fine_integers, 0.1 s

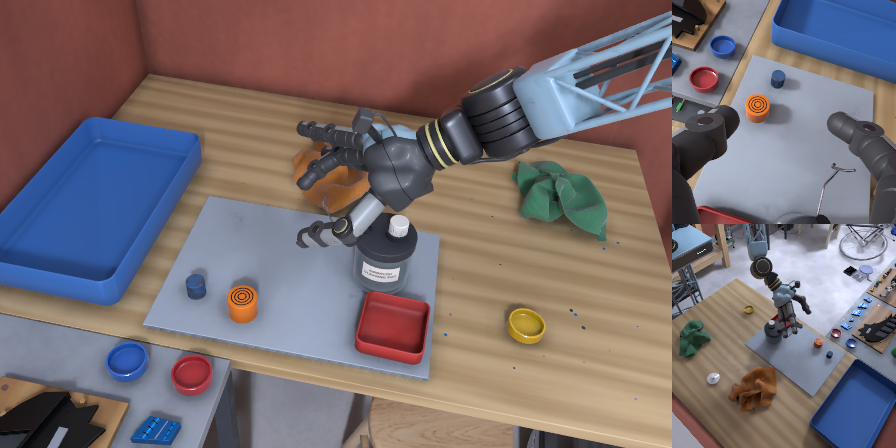R 859 164 206, 79 12 -60, 23 -97 11, 76, tips 0 -51 175, 30 123 159, 0 48 178, -30 123 158. Camera 745 750 749, 10 -71 -69, -98 -19 6
85854,16354,20608,-27798,-3944,-13933,7557,0,-5062,17545,3034,12267,15889,0,4825,17800,-3034,12309,15850

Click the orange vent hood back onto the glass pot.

90044,18897,18896,-28056,-3340,-14023,7630,0,-5051,17546,3034,12486,15704,0,4800,17803,-3034,12448,15706
